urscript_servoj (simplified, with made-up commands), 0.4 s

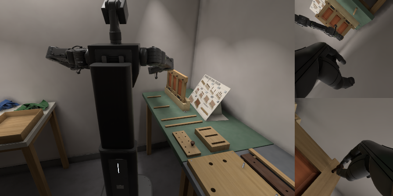R joints 71 28 -93 58 -10 -67 11, 731 -348 275, 30 -95 -1, 94 30 -17, 1, tips 12 31 104, 13 51 105, 6 37 53, -9 36 47, -18 35 43. L joints 93 63 -123 71 25 54 -38, 630 338 336, 94 -33 -1, 33 93 18, 22, tips 12 -15 104, 13 -63 105, 6 -36 62, -8 -34 55, -17 -32 50. Torso joints 925. Base. Camera -865 -192 640, 92 2 -39, 2 -100 0
right: servoj([1.2314, 0.4910, -1.6235, 1.0118, -0.1758, -1.1648, 0.1875])
right: rq_move(253)
right: set_thumb([0.012, 0.031, 0.104])
right: set_index([0.013, 0.051, 0.105])
right: set_middle([0.006, 0.037, 0.053])
right: set_ring([-0.009, 0.036, 0.047])
right: set_little([-0.018, 0.035, 0.043])
left: servoj([1.6313, 1.1081, -2.1451, 1.2385, 0.4422, 0.9352, -0.6574])
left: rq_move(186)
left: set_thumb([0.012, -0.015, 0.104])
left: set_index([0.013, -0.063, 0.105])
left: set_middle([0.006, -0.036, 0.062])
left: set_ring([-0.008, -0.034, 0.055])
left: set_little([-0.017, -0.032, 0.050])
set_torso([0.925])
set_base([0.000, 0.000, 0.0000])

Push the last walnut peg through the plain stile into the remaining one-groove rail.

right: servoj([1.2317, 0.5187, -1.6251, 1.0304, -0.1850, -1.1365, 0.1914])
right: rq_move(255)
right: set_thumb([0.013, 0.042, 0.100])
right: set_index([0.014, 0.041, 0.101])
right: set_ring([-0.009, 0.036, 0.046])
left: rq_move(187)
left: set_thumb([0.013, -0.015, 0.104])
left: set_index([0.012, -0.064, 0.105])
set_base([0.000, 0.000, 0.0001])
